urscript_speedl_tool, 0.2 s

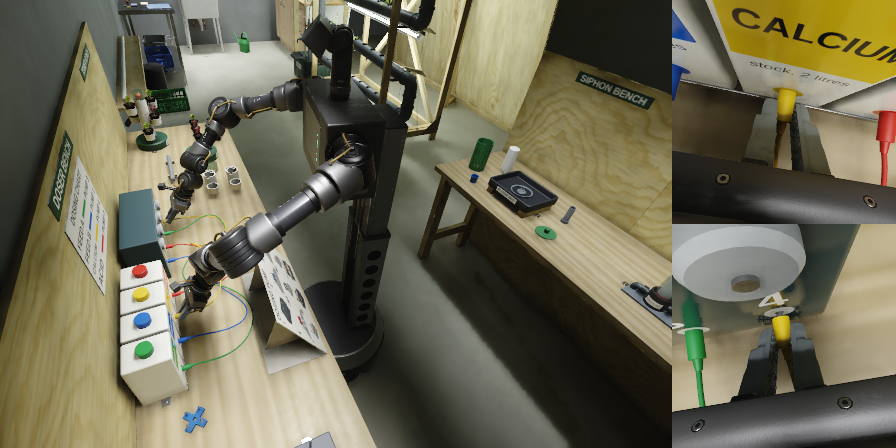R -652 1012 1134, -53 81 -23, -41 -1 91, 13. L -447 1013 672, -53 81 -24, -41 0 91, 13. Base. Camera 1071, 4 66 75, 100 -6 0

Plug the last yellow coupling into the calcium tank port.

speedl(in_tool([0.032, 0.000, 0.012, 0.02, 0.04, 0.00]), a=5) # right
rq_move(254) # right
speedl(in_tool([-0.019, 0.002, -0.009, -0.01, -0.04, -0.01]), a=5) # left
rq_move(238) # left
set_base([0.001, 0.000, 0.00])
